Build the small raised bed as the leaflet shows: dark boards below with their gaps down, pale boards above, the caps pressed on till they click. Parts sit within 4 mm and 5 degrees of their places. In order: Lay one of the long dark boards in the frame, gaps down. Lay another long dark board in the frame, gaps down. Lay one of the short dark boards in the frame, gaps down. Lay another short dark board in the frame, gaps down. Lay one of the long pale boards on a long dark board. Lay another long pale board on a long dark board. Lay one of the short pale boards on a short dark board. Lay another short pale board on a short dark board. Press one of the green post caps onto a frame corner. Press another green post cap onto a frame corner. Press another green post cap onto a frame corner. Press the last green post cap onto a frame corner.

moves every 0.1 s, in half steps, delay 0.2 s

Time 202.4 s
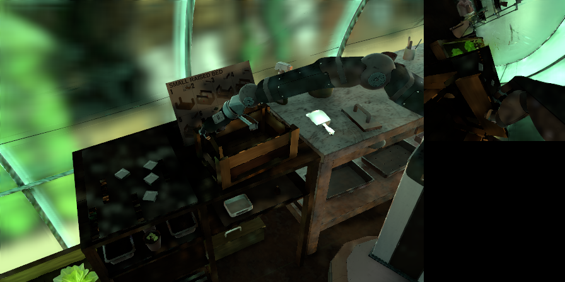C538 R479670482477581554408500461007t515536624i524557625m506558625e599600447

R494504494521484511500
R494506494522486512500
R495506496522486512500
R496506498518490510500
R498504497514492508500
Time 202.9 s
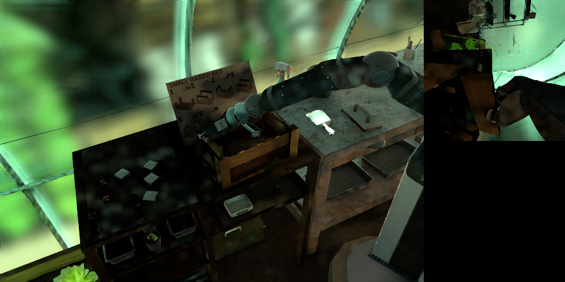C538 R477670481460565565415500448007t515536624i524557625m506558625e600598445

hold
hold
hold
R500488507496502498500
R501478513492506495500
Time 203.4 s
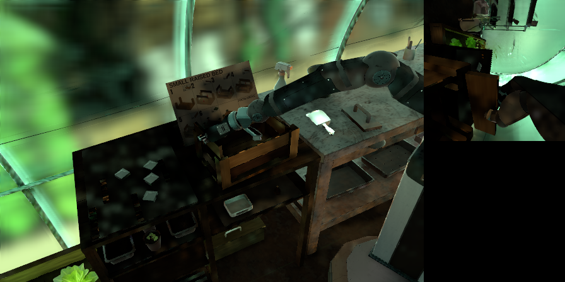C538 R477670481457561566416500446007t515536624i524557625m506558625e600598445

R500474523487510494500
R502478529483514492500
R501494525486512492500
R501510516490508495500
R501512509
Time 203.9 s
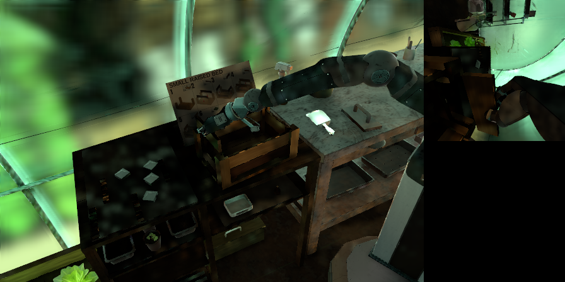C538 R477666486466570563412499453007t515536624i524557625m506558624e600599447

hold
hold
hold
hold
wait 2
R498504497501498502500
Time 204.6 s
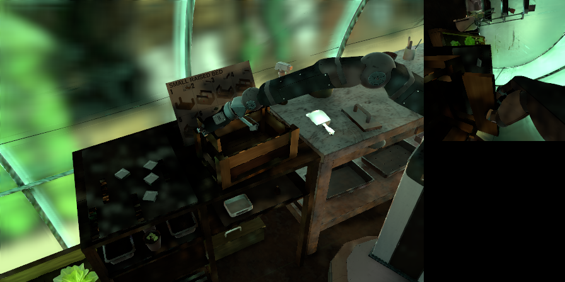C538 R477668487468572562411500455007t515536624i524557625m506558624e599600448

R495510496504498502500
R496514498503498501500
R500516500
R502516499
R502514499
R499512498
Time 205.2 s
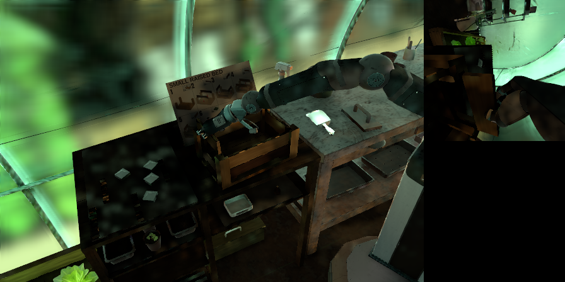C538 R477672487467571562411500454007t515536624i524557625m506558624e598602448

R500512500
R500508500
Ri499492497
hold
hold
